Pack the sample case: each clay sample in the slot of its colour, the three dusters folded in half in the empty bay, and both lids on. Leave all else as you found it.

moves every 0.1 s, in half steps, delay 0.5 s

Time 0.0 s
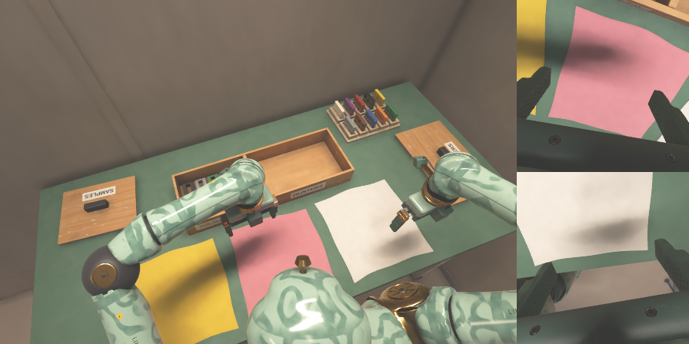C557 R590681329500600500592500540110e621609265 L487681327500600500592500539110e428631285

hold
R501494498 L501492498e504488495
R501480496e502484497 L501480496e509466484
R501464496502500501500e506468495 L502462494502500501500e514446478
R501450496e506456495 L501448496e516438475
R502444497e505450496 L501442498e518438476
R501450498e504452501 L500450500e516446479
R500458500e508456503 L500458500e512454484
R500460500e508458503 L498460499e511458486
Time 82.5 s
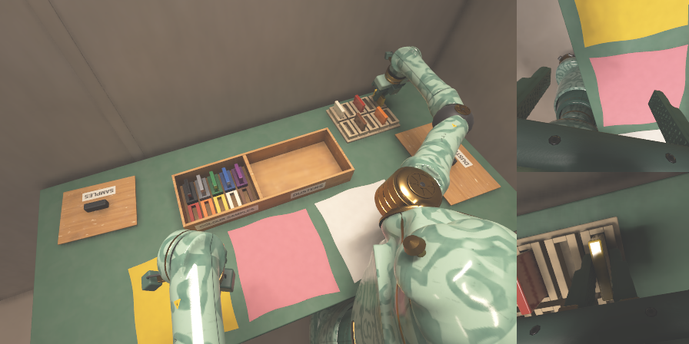C557 R608708468492597523595500532017e621651384 L472656282500600500510500599110e492602212

R500500500
hold
hold
R500490500
R500478500
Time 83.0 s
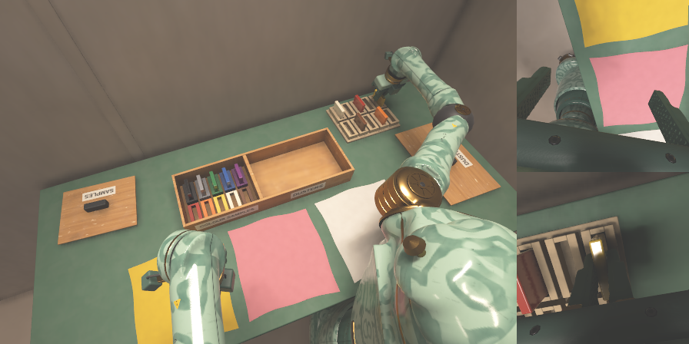C557 R608708468492597523595500532012e621651384 L472656281500600500510500599110e492602212

R500464500
R501452498
R501436498
R500426497
R481422486e510468490
R458428469
R436454452
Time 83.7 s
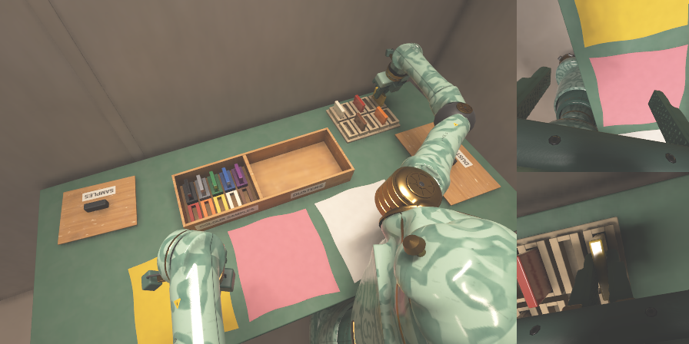C557 R608704468492597523595500532012e622649384 L472656282500600500510500599110e492602212

R420482440
R410498433
R409500432e512482484
R410500430e506486492
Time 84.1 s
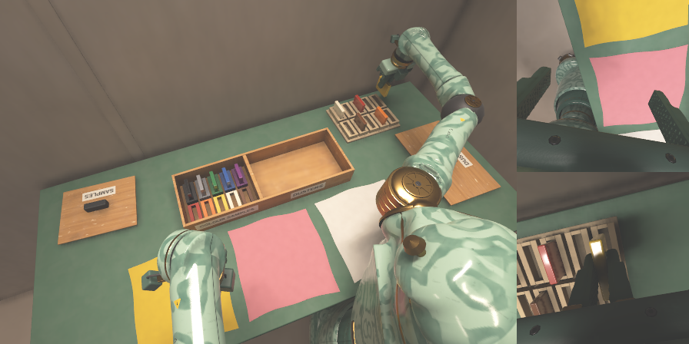C557 R607690467492597524595500532012e623642383 L472656282500600500510500599110e492602212

R409500432e497482500
R410500433e494478505
R409502432e486478512
R409500432e480480517
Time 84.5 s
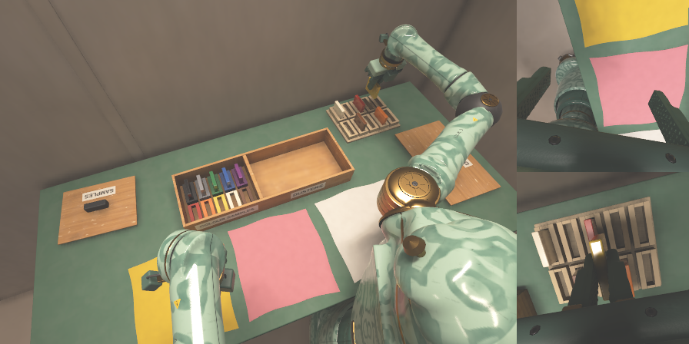C557 R591683456492597524595499532012e628636378 L472656282500600500510500599110e492602212

R409500432e470480523
R407500434e464480528
R409500432502500501500e458482533
R409498432e450486537
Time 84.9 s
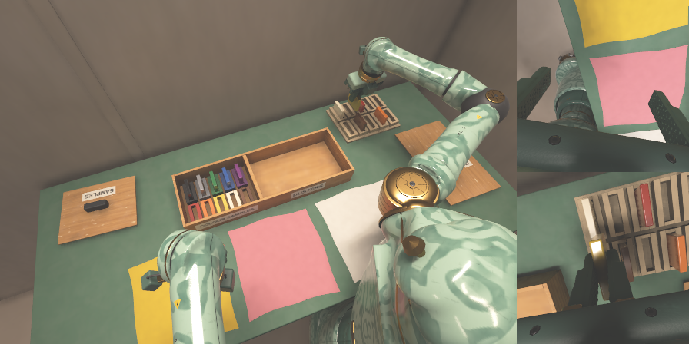C557 R572684441493597524595499532012e628632378 L472656282500600500510500599110e492602212

R410498433e443490540
R410500433e433496543
R410500433e425502544
R410498433e418510543
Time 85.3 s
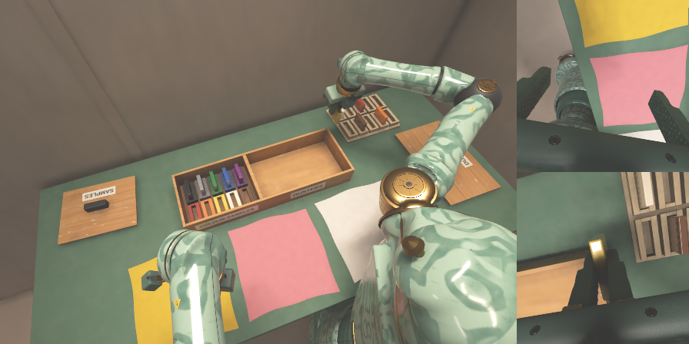C557 R553684427492597523595500532012e622627382 L472656281500600500510500599110e492602212

R410498433e409522542
R410498433e401536539
R409500435
R409500435
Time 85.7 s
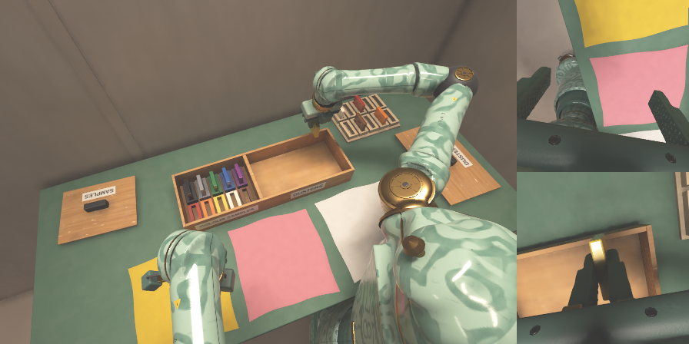C557 R534684413492597524595499532012e610625390 L472656281500600500510500599110e492602212

R410498433
R410498433500500503500
R410498433e376562485
R410498433e379530475
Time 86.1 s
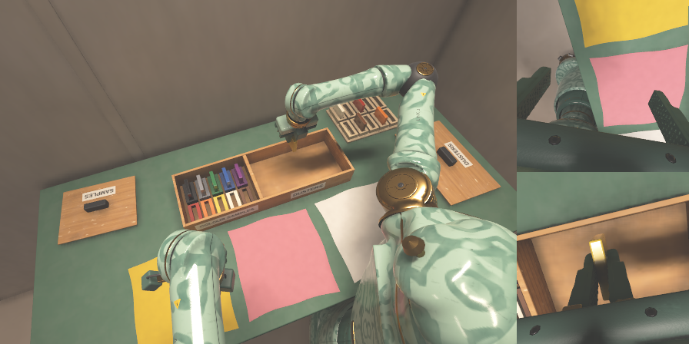C557 R515684399492597524595499532012e590629399 L472656281500600500510500599110e492602212

R410496433e387504468
R410498433e395488464
R412498434e405478460
R415508437e413478456
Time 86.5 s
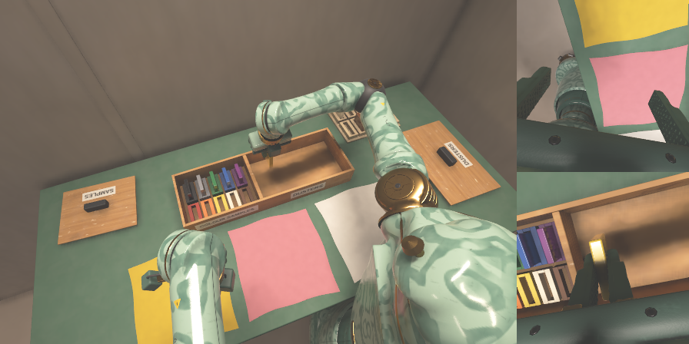C557 R496684385492597523595500532012e564646402 L472656282500600500511500599110e492602212

R423518443e425492454
R449542462
R474562481
R492566494
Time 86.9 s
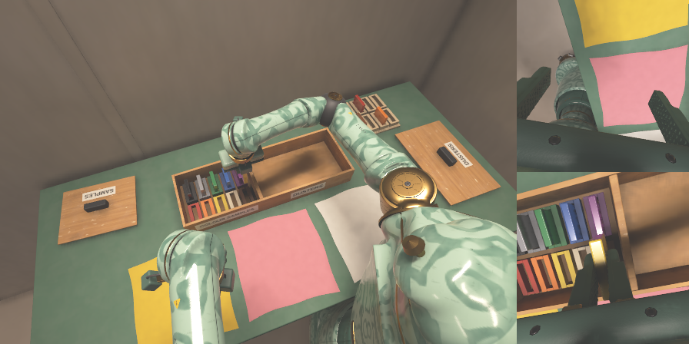C557 R477684370493597523595500532012e539648395 L472656282500600500510500599110e492602212

R500554500
R502540501
R503528502
R502514501
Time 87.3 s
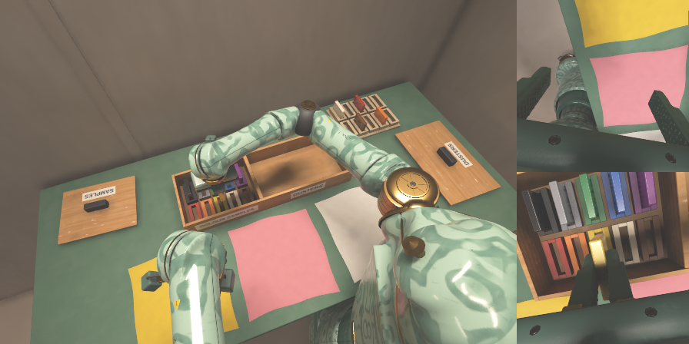C557 R461688358493597523595499532012e524647386 L471656281500600500510500599110e492602212

hold
hold
hold
R504500501
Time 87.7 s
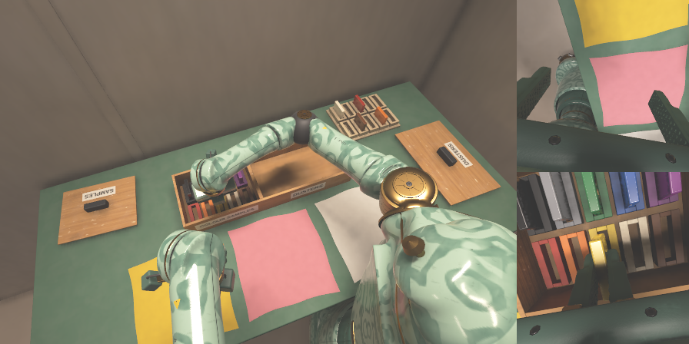C557 R460700357492597523595500532012e523654385 L472656281500600500511500599110e492602212

R504502501
R506504499
hold
R503502500
hold
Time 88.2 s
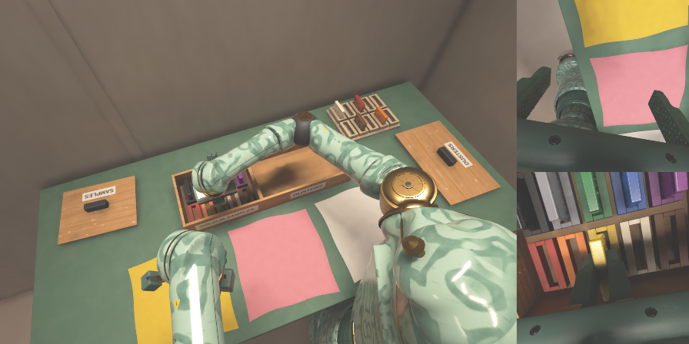C557 R460702358492597523595500532012e524655385 L471656281500600500510500599110e492602212

R503498500
hold
hold
R501502498
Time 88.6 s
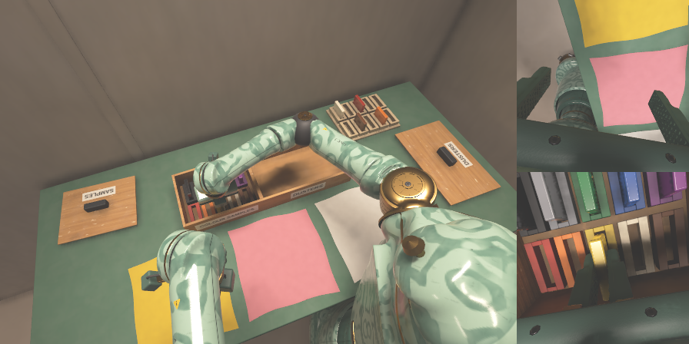C557 R460703358492597523595500532012e524655385 L471656281500600500510500599110e492602212

R501506498
R501510498
R501512498
R500514500
R501516498
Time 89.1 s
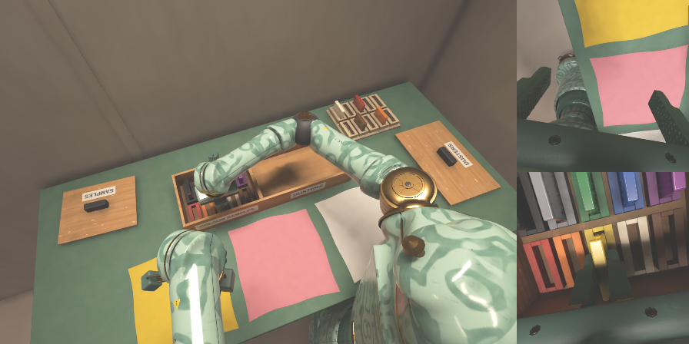C557 R461703358492597523595500532012e524655386 L472656281500600500510500599110e492602212

R501516498
R502510497
R502504497
hold
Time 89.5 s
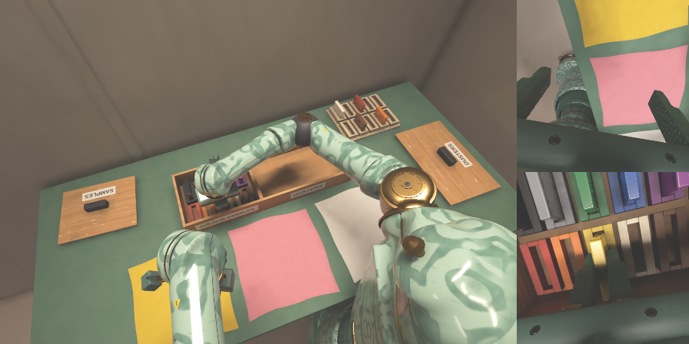C557 R461705358492597523595500532012e525656385 L472656281500600500510500599110e492602212

hold
R502500497500498500507
hold
R501500498500500500500
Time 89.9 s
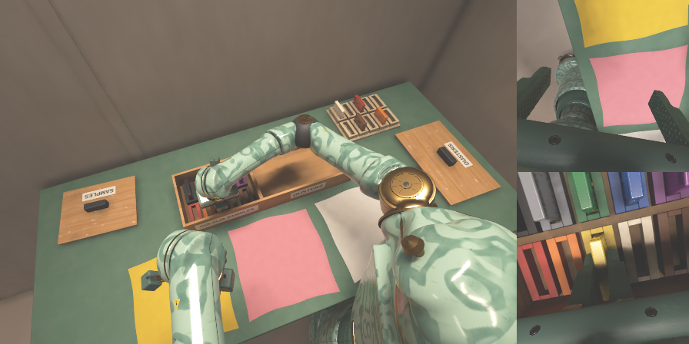C557 R460708358492597524595500532012e525658385 L471656282500600500511500599110e492602212

hold
hold
hold
R502484501
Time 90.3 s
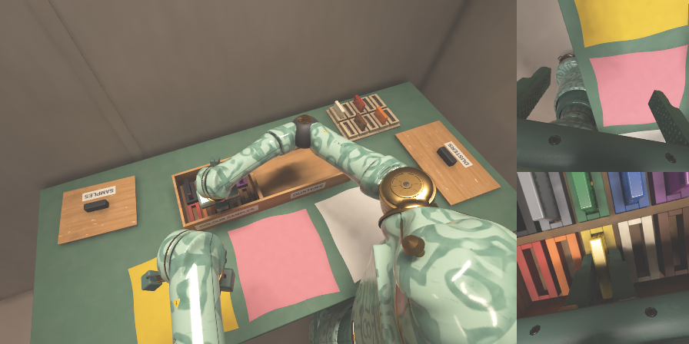C557 R461709357492597524595500533019e525658385 L471656282500600500510500599110e492602212

R502470501
R500452500
R503440502
R510426510
R524424518
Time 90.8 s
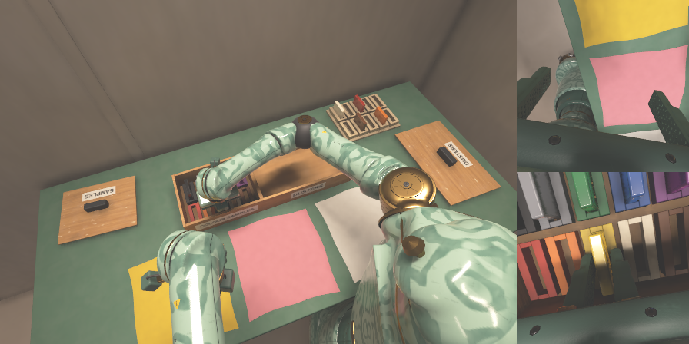C557 R461709357492597524595500533019e525658385 L472656281500600500510500599110e492602212

R555450533e547472535
R581480548e577490547
R595498556
R597500557500500497507
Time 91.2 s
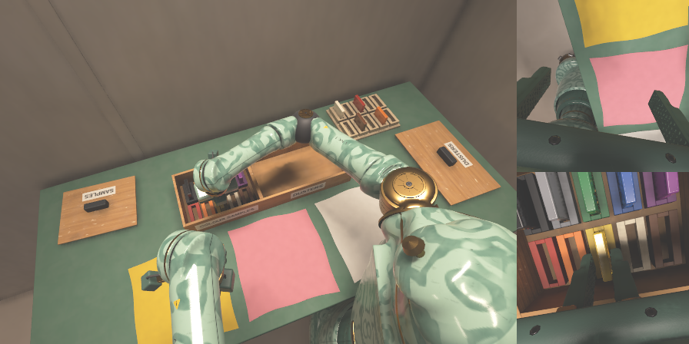C557 R461698358492597524595500533019e524653386 L471656281500600500510500599110e492602212

R598500556
R598500556
R600502557
R600502557
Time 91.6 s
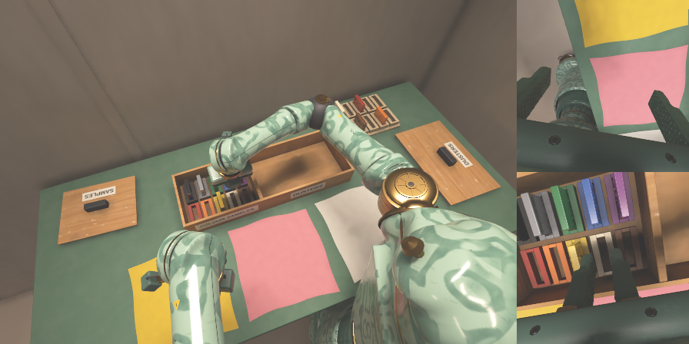C557 R473689366491597524594501533019e534647393 L471656282500600500511500599110e492602212

R598500556498502499500
R597500557
R597500557
R598500556
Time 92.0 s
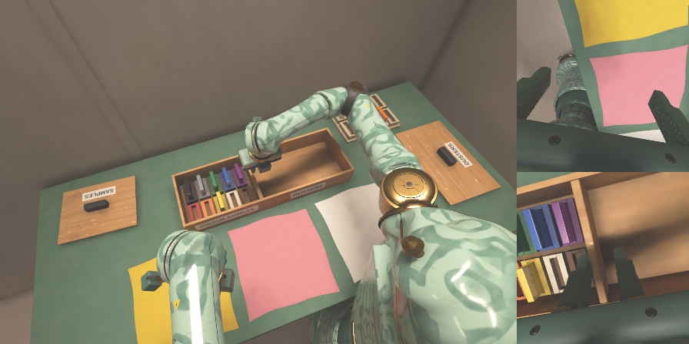C557 R493689378491597524594500533026e557644401 L471656281500600500510500599110e492602212

R598500556e615484456
R597498554e607496450
R595500556e599500444
R595500556e586506442
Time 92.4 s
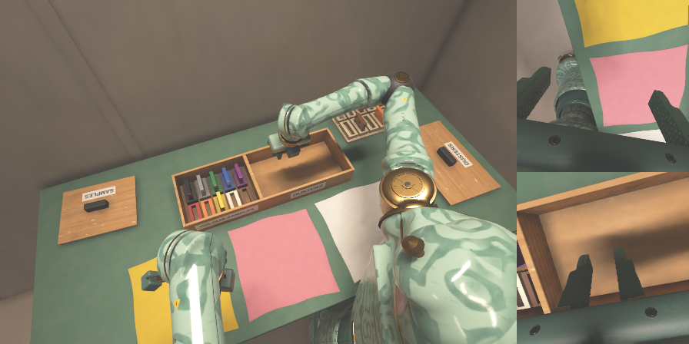C557 R514689390491597523595501532026e583637401 L472656281500600500510500599110e492602212

R595500556e580516440
R597498554e566520442
R597500554e556522445
R595500556500500497500e547524450
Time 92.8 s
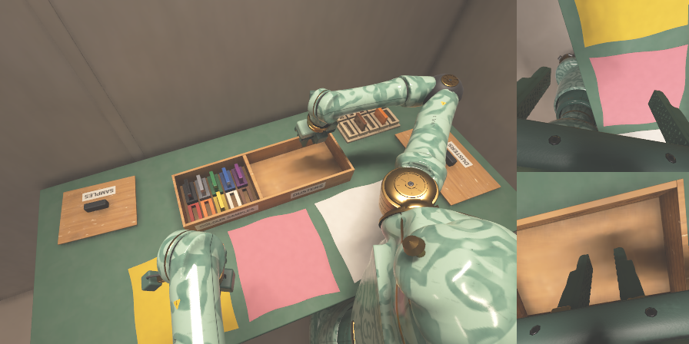C557 R534689402491597523595501532026e608633393 L472656281500600500510500599110e492602212

R595500556e535524456
R594498555e530524460
R587498550e521522468
R580498547e514540478
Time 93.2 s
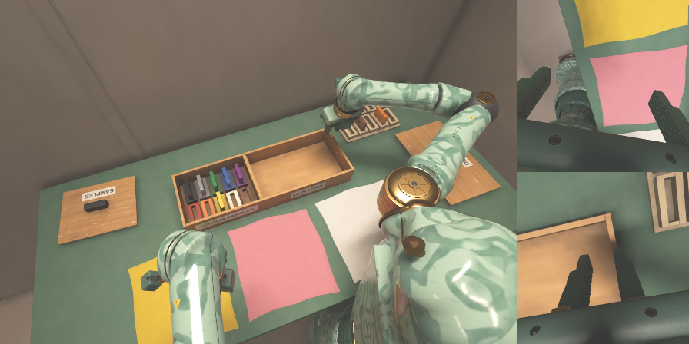C557 R554689414491597523595501532026e626636380 L472656281500600500510500599110e492602212

R580498550e493598492
R587498554e479614502
R588502553e479576504
R581500548e487528508
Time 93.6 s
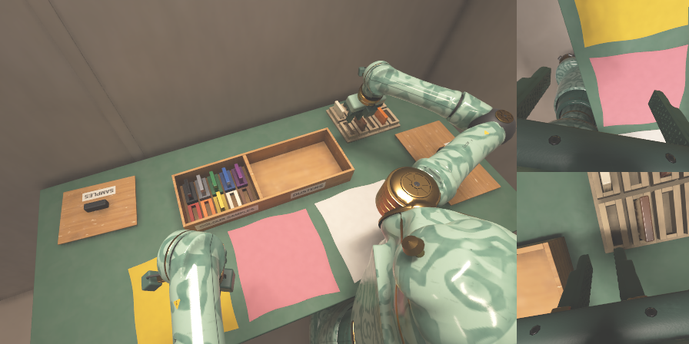C557 R574689426492597523595500533026e635642370 L472656281500600500510500599110e492602212

R569506539e491516506
R549522529
R524530518
R508526509
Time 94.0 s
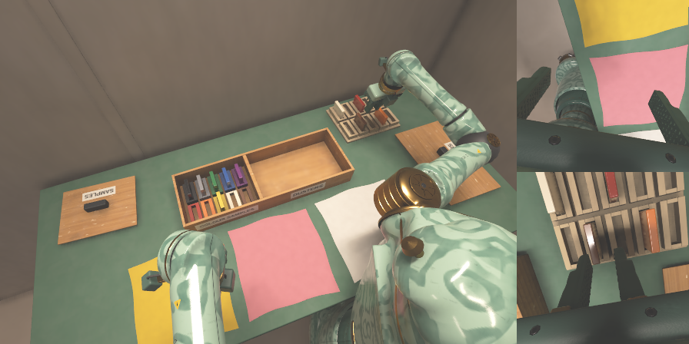C557 R592689437491597523594501533026e634658367 L472656282500600500511500599110e492602212

R503516502
hold
hold
hold
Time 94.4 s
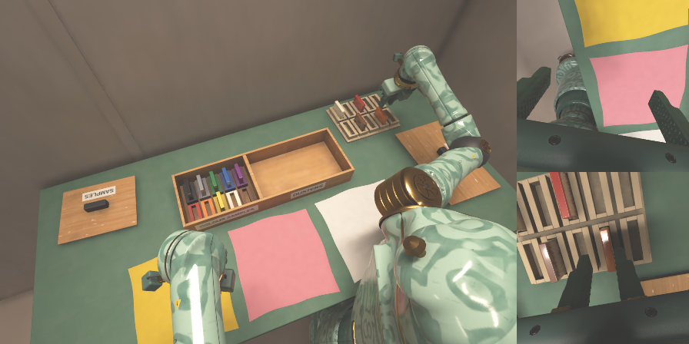C557 R604693444492597523595500533026e632664368 L472656281500600500510500599110e492602212

hold
R500500500
R500502500e497506500
R500508500e489522502
R500518500e479538504
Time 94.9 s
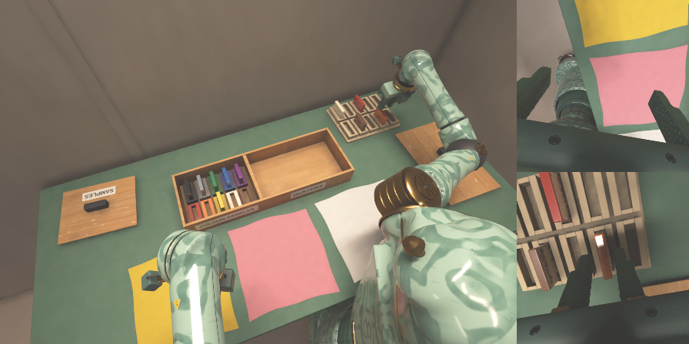C557 R605696445492597524595499532026e631667367 L472656281500600500510500599110e492602212

R499528502e466556505
R499534502499500502500e454568505
R499534502e442572507
R502534501e435570507
R500528500e444554505
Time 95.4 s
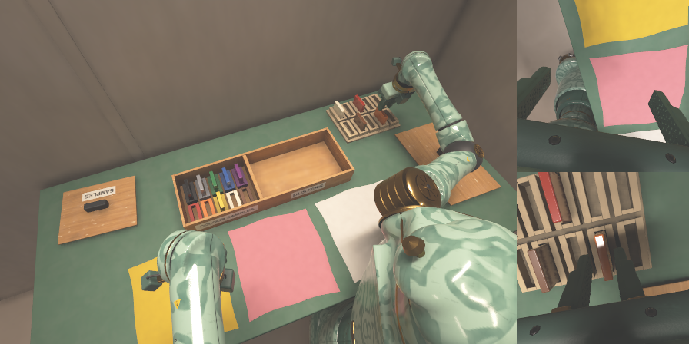C557 R605697445492597524595500532026e630669367 L472656281500600500510500599110e492602212

R498518499e459534505
R501508498e479518502
hold
hold
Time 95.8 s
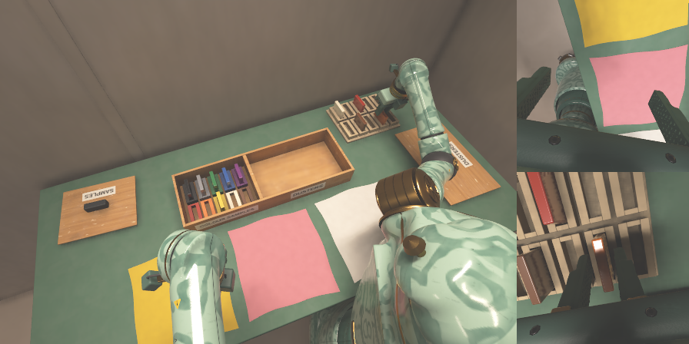C557 R605705445491597523595501532026e621682368 L472656282500600500511500599110e492602212

hold
R500500500
R500500500500500500497
hold
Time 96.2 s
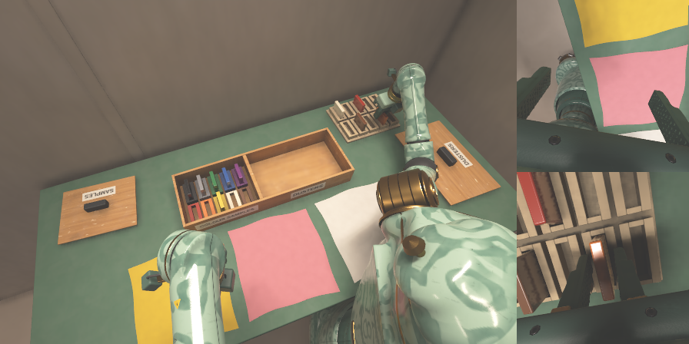C557 R605708445491597523595501532026e612690369 L472656281500600500511500599110e492602212

R501498498500500500497
hold
R500500500500500500497
R500500500
R500500500500500500497
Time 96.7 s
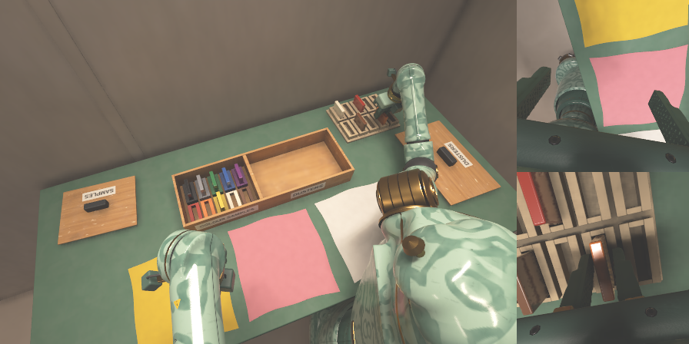C557 R605708445492597523595500532023e612690369 L472656281500600500510500599110e492602212

hold
R501500498500500500497
hold
R500498500500500500497
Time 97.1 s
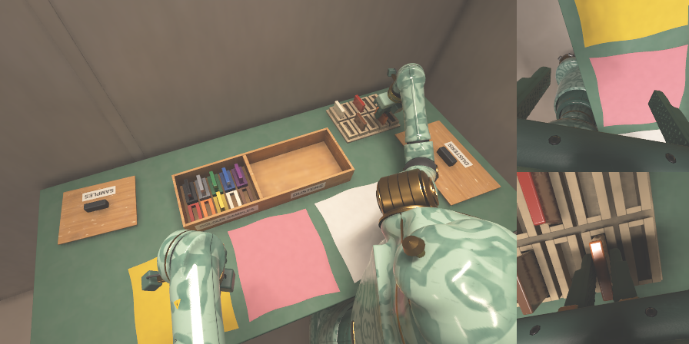C557 R605708445492597523595500532017e612690369 L472656281500600500510500599110e492602212

hold
hold
hold
hold
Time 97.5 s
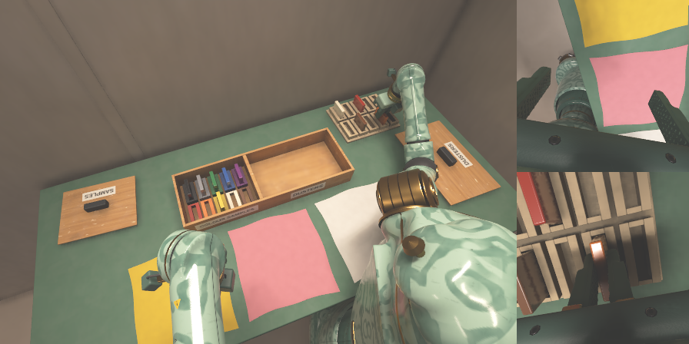C557 R605708445492597523595500532012e612690369 L472656282500600500510500599110e492602212

hold
R502498501
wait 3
R501488498
R501478498e523480500
R500464500e534464501
R500452500
R501438498
R498428496
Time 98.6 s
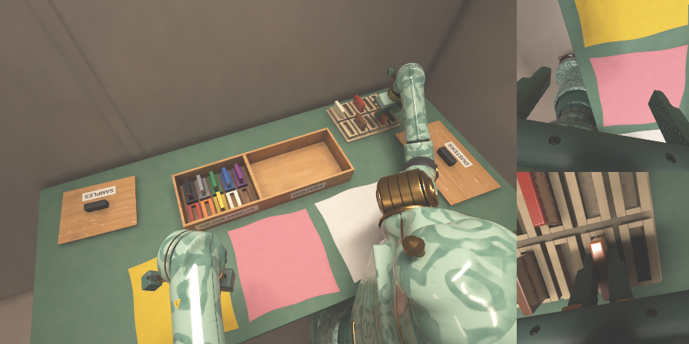C557 R605708445492597523595500532012e612690370 L472656282500600500510500599110e492602212

R481422488e534438511
R461426479e531442505
R436452462e526454499
R417480451e522472491
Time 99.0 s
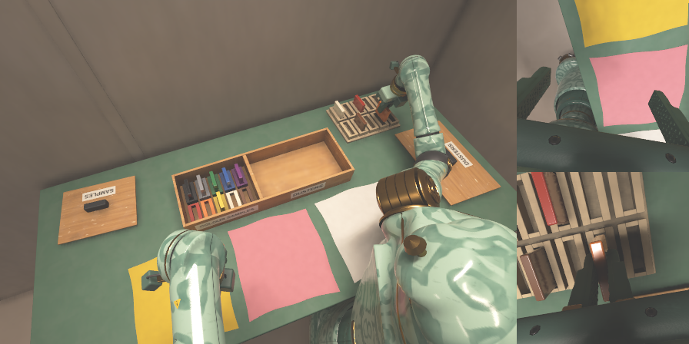C557 R605700445492597523595500532012e618684370 L472656282500600500510500599110e492601212

R409496445e514480495
R405500444e504482505
R405500444e498480513
R406500445500500503500e494476518
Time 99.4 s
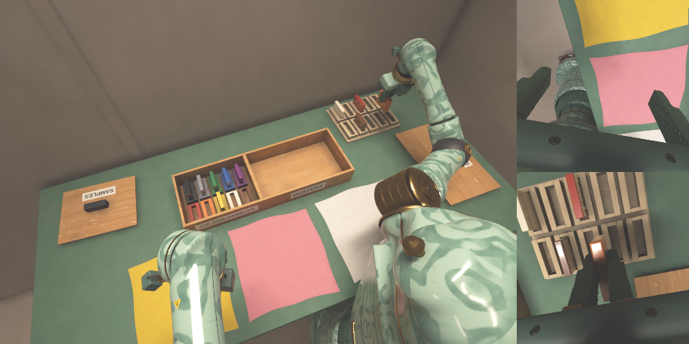C557 R599684442492597523595500532012e625671372 L472656282500600500511500599110e492602212

R405498444e488470526
R405498444e479466534
R406500445e469466542
R405500444e460464547
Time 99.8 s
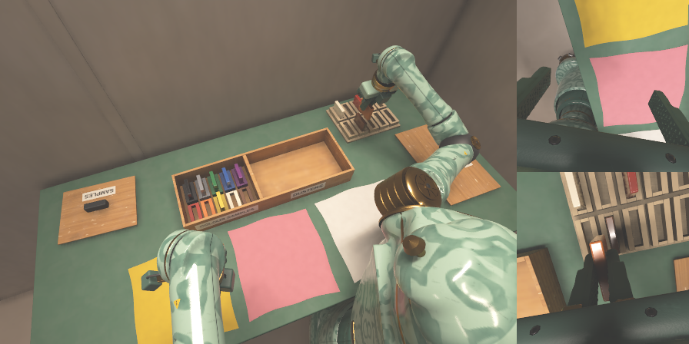C557 R579683430492597523595500532012e628665372 L472656282500600500510500599110e492601212

R405498444e446462552
R406498445e441464553
R406498445e428464553
R405496444502500501500e418466553
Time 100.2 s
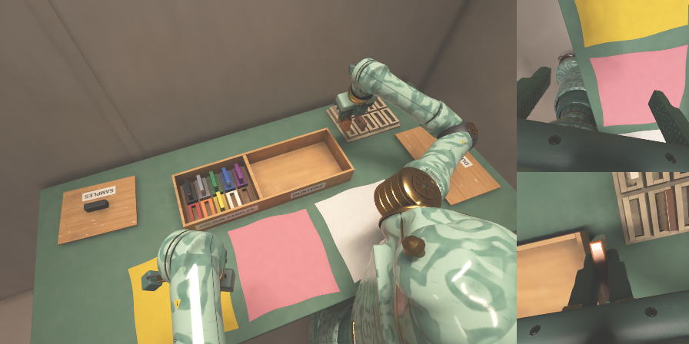C557 R560684419492597524595500532012e626659377 L472656281500600500510500599110e492602212

R405496444e407470551
R403498446e398472544
R403496446e393476537
R405498444
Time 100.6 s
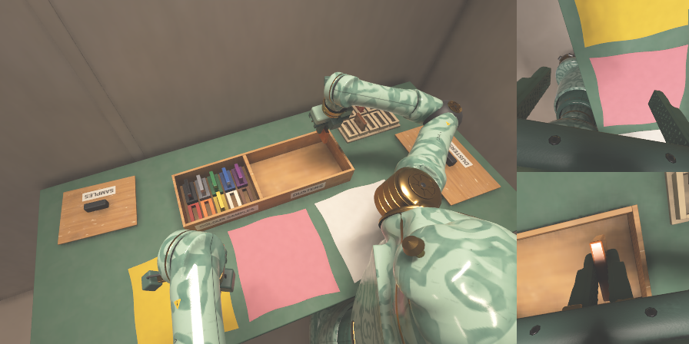C557 R540684407492597523595500532012e616651388 L472656281500600500510500599110e492602212

R405496447
R405496447
R405496447
R403496446
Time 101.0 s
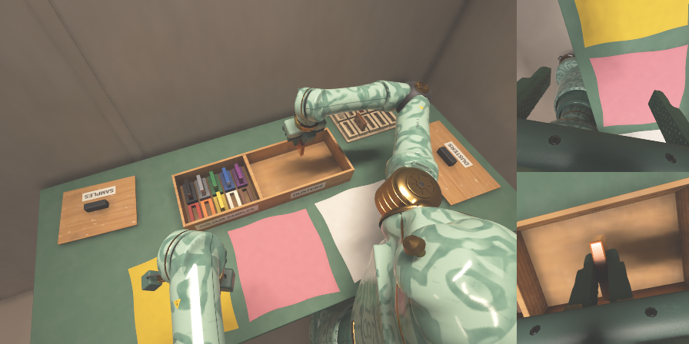C557 R520684395493597524595499532012e596644398 L472656282500600500511500599110e492602212

R403496446e389482482
R405496444
R405494447
R405496447
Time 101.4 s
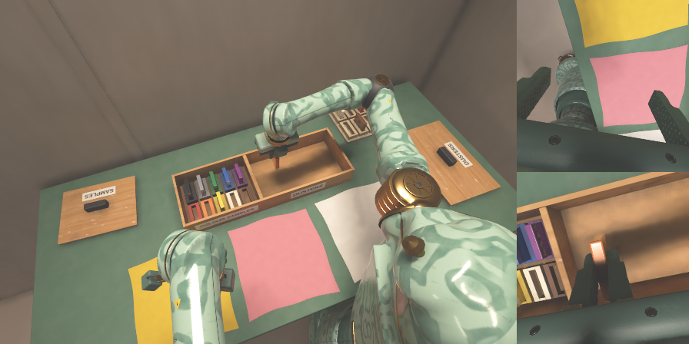C557 R500684383493597523595499532012e571640403 L472656282500600500510500599110e492602212

R403496446
R403496446
R408504449
R417518453
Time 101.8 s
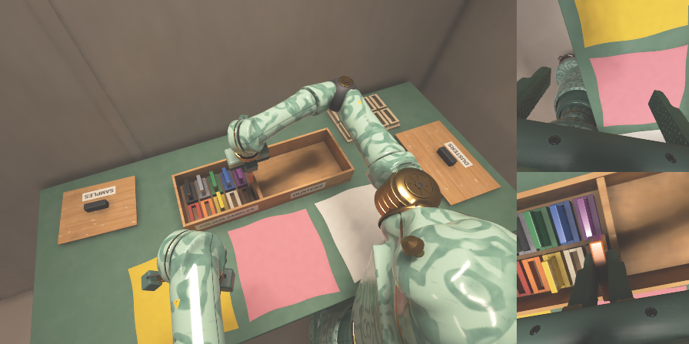C557 R480684372494597523595499532012e547637399 L472656281500600500510500599110e492602212

R444540468
R471556486
R490558497
R496550502
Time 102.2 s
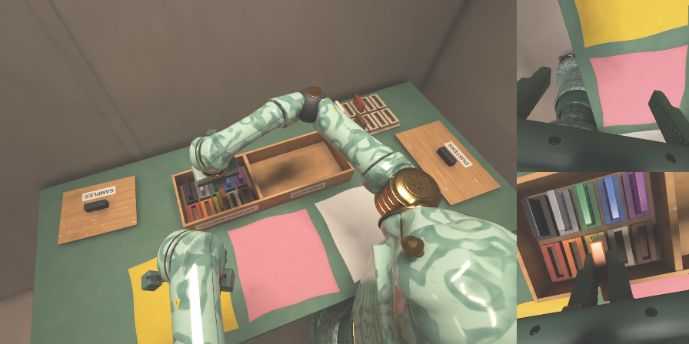C557 R461684360494597523595499532012e527635388 L471656281500600500510500599110e492602212

R499536502
R500524500
R502510501
R502502501
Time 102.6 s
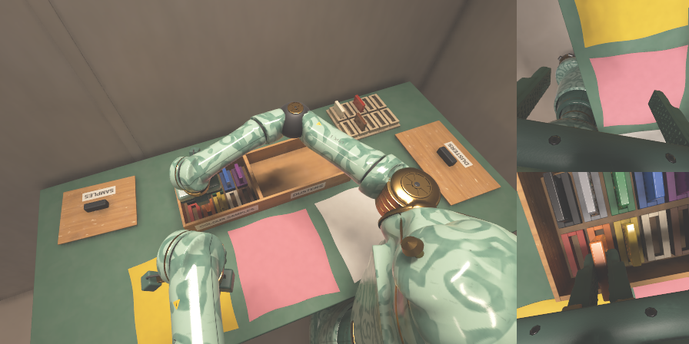C557 R451694354494597523595499532012e516640380 L471656281500600500511500599110e492602212

hold
hold
hold
hold
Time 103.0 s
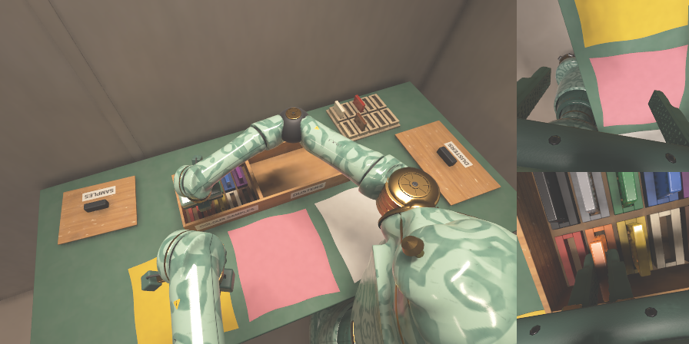C557 R450702354493597523595500532012e516644379 L471656281500600500510500599110e492602212

R501498498
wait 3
R500500500
R500502500
R500504500
hold
R502500501
hold
hold
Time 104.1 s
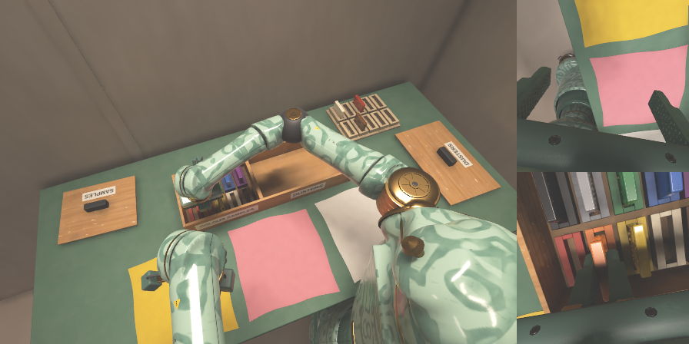C557 R450702354492597523595500532012e516645380 L472656281500600500510500599110e492602212

hold
R500502500
R498504499
R500506497
R501508498
R503512500
